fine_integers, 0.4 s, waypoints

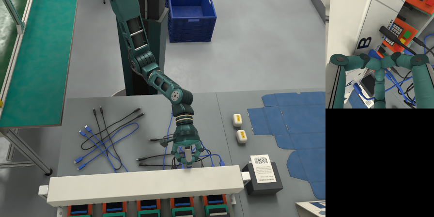R 486 436 173, 53 35 -78, -74 -26 -62, 1, tips 0 -7 133, 8 5 136, -9 5 137. Base. Camera 838 427 1086, -50 -15 -85, -35 94 4
48616,43642,17298,-20722,13799,-3439,127,0,-701,13315,844,487,13635,-870,502,13661,0,0,0

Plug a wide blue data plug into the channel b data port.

49332,43975,17301,-21045,13665,-4200,0,0,-432,13144,-295,-156,12908,286,-201,12810,6,0,1
